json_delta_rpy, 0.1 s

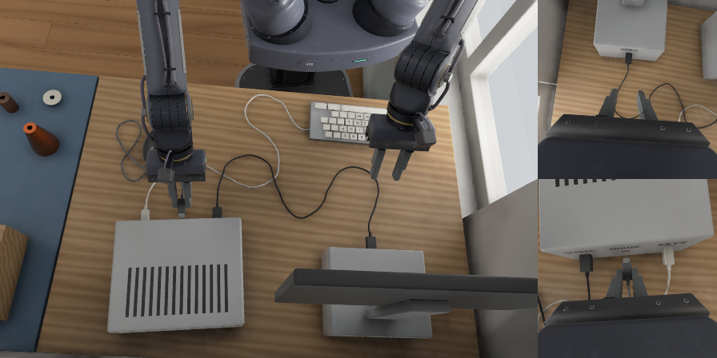R 531 -435 835, 46 -5 -88, -10 -99 0, 16. L 559 -26 944, 46 -9 -88, -18 -98 0, 35. Camera 821 -360 1691, -34 13 -93, 15 99 8

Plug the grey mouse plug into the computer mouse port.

{"right": {"position": {"x": 2.6, "y": 0.0, "z": 0.1}, "grip": 0.00}}
